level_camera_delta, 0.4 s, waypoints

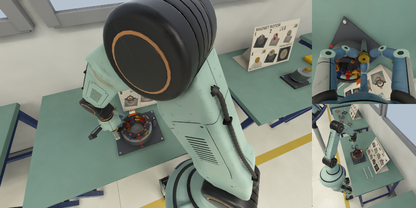R -197 598 252, 1 100 1, -46 -1 89, 31, tips 0 -24 133, 21 12 133, -20 12 133. Base. Camera 698, 0 83 56, 100 0 0

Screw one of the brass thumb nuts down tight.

R500500500499403499500t500500500i500499500m500500500 B500500500
